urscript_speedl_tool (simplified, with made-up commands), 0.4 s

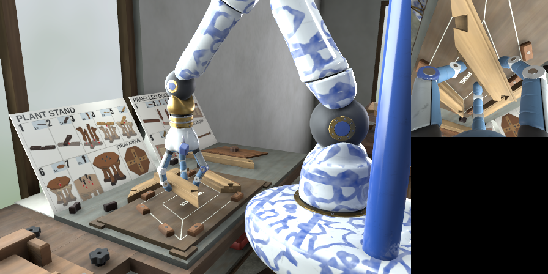R -60 316 826, 1 100 1, -92 0 39, 54, tips 0 -33 145, 39 22 147, -26 11 145. Base. Camera 1209, 0 23 97, 100 1 0

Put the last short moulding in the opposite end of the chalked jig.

speedl(in_tool([0.122, 0.018, 0.063, 0.00, 0.00, 0.13]), a=5)
rq_move(184)
set_thumb([0.000, 0.000, 0.000])
set_index([0.000, 0.000, 0.000])
set_middle([0.000, 0.003, 0.000])
set_base([0.000, 0.000, 0.000])
